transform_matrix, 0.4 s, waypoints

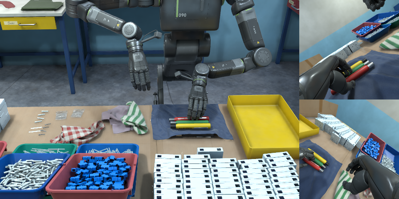R 443 -222 172, 4 14 -99, 99 9 5, 30, tips 15 24 124, 21 69 125, 4 69 125, -13 70 121, -28 72 109. L 461 -36 26, 48 -20 -85, -85 10 -51, 24, tips 15 -26 124, 21 -66 126, 4 -65 126, -13 -64 122, -28 -62 110. Base. Camera 1562 -225 808, -85 1 -53, 2 100 -1
right matrix: -0.100 0.994 0.036 0.443 0.985 0.094 0.144 -0.222 0.140 0.050 -0.989 0.172; gripper: 0.030; thumb: 0.015 0.024 0.124; index: 0.021 0.069 0.125; middle: 0.004 0.069 0.125; ring: -0.013 0.070 0.121; little: -0.028 0.072 0.109
left matrix: -0.190 -0.855 0.483 0.461 -0.974 0.102 -0.203 -0.036 0.124 -0.509 -0.852 0.026; gripper: 0.024; thumb: 0.015 -0.026 0.124; index: 0.021 -0.066 0.126; middle: 0.004 -0.065 0.126; ring: -0.013 -0.064 0.122; little: -0.028 -0.062 0.110
base: 0.000 0.000 0.000

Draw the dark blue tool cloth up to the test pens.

right matrix: -0.111 0.994 0.021 0.448 0.983 0.107 0.146 -0.221 0.143 0.037 -0.989 0.169; thumb: 0.015 0.023 0.124; middle: 0.004 0.070 0.125
left matrix: -0.187 -0.866 0.464 0.459 -0.974 0.103 -0.201 -0.036 0.127 -0.489 -0.863 0.036; gripper: 0.027; index: 0.021 -0.068 0.126; middle: 0.004 -0.067 0.126; ring: -0.013 -0.065 0.122; little: -0.028 -0.063 0.110
